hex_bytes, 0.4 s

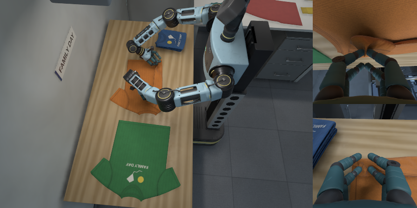R 8 1209 940, 77 64 -2, -3 0 -100, 12, tips 19 -14 131, 19 14 131, -19 15 131, -19 -15 131. L -33 1202 646, 53 84 -13, 24 0 97, 1, tips 19 10 130, 19 -8 130, -19 -8 130, -19 7 129. Base. Camera 2039, 0 90 44, 100 0 0

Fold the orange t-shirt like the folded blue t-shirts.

800800800800800800D68800800800800800800800800800800800800800800800800800800D7480084A8108007A380E8007A7813800860810800800800
